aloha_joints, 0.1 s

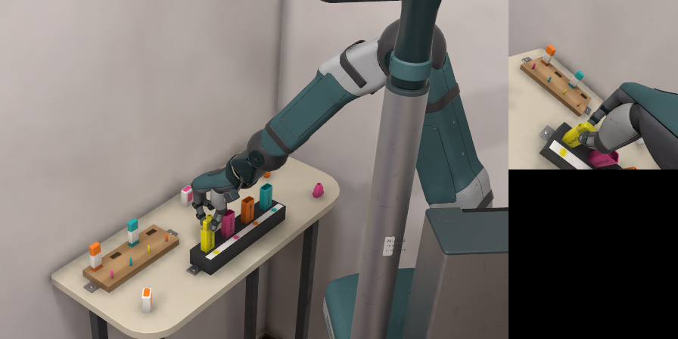R joints -50 17 127 -2 5, 365 389 99, -3 5 -100, 70 72 2, 1, tips 16 34 124, 16 57 126, 7 43 68. Torso joints 574. Base. Camera -905 455 1083, 82 -10 -56, -10 -99 3
[-0.870, 0.305, 2.210, -0.039, 0.091, 0.01, 0.016, 0.034, 0.124, 0.016, 0.057, 0.126, 0.007, 0.043, 0.068, 0.574, 0.000, 0.000, 0.000]

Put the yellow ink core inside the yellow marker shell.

[-0.870, 0.305, 2.210, -0.038, 0.091, 0.05, 0.016, 0.031, 0.124, 0.016, 0.060, 0.126, 0.007, 0.043, 0.068, 0.574, 0.000, 0.000, 0.000]
